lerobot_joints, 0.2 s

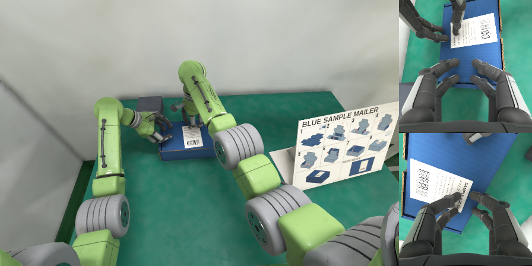R joints -19 39 41 18 44 -121 34, 629 1 99, -1 4 -100, 90 44 1, 14, tips 18 -15 146, 18 15 146, -18 20 148, -18 -23 148. L joints 7 -7 67 48 76 -117 37, 575 109 108, 23 -57 -79, -97 -3 -26, 21, tips 18 19 147, 18 -19 146, -18 -19 147, -18 18 146. Torso joints 681. Base. Camera 101 -2 720, 60 -3 -80, -5 -100 0
{"right_j1.pos": -18.8, "right_j2.pos": 38.9, "right_j3.pos": 40.9, "right_j4.pos": 18.2, "right_j5.pos": 43.9, "right_j6.pos": -121.2, "right_j7.pos": 34.4, "right_grip.pos": 11, "right_thumb_x.pos": 18.3, "right_thumb_y.pos": -14.7, "right_thumb_z.pos": 146.0, "right_index_x.pos": 18.4, "right_index_y.pos": 15.1, "right_index_z.pos": 146.5, "right_middle_x.pos": -18.4, "right_middle_y.pos": 20.2, "right_middle_z.pos": 148.2, "right_ring_x.pos": -18.4, "right_ring_y.pos": -23.3, "right_ring_z.pos": 148.5, "left_j1.pos": 7.1, "left_j2.pos": -7.4, "left_j3.pos": 66.9, "left_j4.pos": 48.2, "left_j5.pos": 76.2, "left_j6.pos": -117.4, "left_j7.pos": 36.7, "left_grip.pos": 17, "left_thumb_x.pos": 18.1, "left_thumb_y.pos": 18.7, "left_thumb_z.pos": 146.6, "left_index_x.pos": 18.4, "left_index_y.pos": -18.8, "left_index_z.pos": 146.5, "left_middle_x.pos": -18.4, "left_middle_y.pos": -18.7, "left_middle_z.pos": 146.9, "left_ring_x.pos": -18.4, "left_ring_y.pos": 17.5, "left_ring_z.pos": 146.2, "t1.pos": 680.7, "forward.pos": 0.0, "left.pos": 0.0, "turn_left.pos": 0.0}

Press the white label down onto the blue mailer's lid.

{"right_j1.pos": -18.2, "right_j2.pos": 38.6, "right_j3.pos": 39.8, "right_j4.pos": 18.2, "right_j5.pos": 44.0, "right_j6.pos": -120.3, "right_j7.pos": 33.2, "right_grip.pos": 11, "right_thumb_x.pos": 18.2, "right_thumb_y.pos": -14.8, "right_thumb_z.pos": 146.0, "right_index_x.pos": 18.4, "right_index_y.pos": 14.4, "right_index_z.pos": 146.8, "right_middle_x.pos": -18.4, "right_middle_y.pos": 27.2, "right_middle_z.pos": 150.2, "right_ring_x.pos": -18.4, "right_ring_y.pos": -20.3, "right_ring_z.pos": 149.5, "left_j1.pos": 6.9, "left_j2.pos": -6.9, "left_j3.pos": 66.2, "left_j4.pos": 47.9, "left_j5.pos": 75.8, "left_j6.pos": -116.8, "left_j7.pos": 36.3, "left_grip.pos": 17, "left_thumb_x.pos": 18.1, "left_thumb_y.pos": 19.1, "left_thumb_z.pos": 146.7, "left_index_x.pos": 18.4, "left_index_y.pos": -19.0, "left_index_z.pos": 146.9, "left_middle_x.pos": -18.4, "left_middle_y.pos": -19.3, "left_middle_z.pos": 147.1, "left_ring_x.pos": -18.4, "left_ring_y.pos": 21.5, "left_ring_z.pos": 148.2, "t1.pos": 679.7, "forward.pos": -0.1, "left.pos": -0.1, "turn_left.pos": 0.0}
